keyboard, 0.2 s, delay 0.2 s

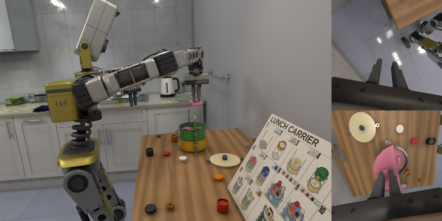R 133 223 1103, -1 100 -1, -99 -1 -11, 11. L -220 298 1442, 0 100 0, -60 0 -80, 23. Base. Camera 481, -1 24 97, 100 6 0

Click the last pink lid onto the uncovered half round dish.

R> f42 w1 x11
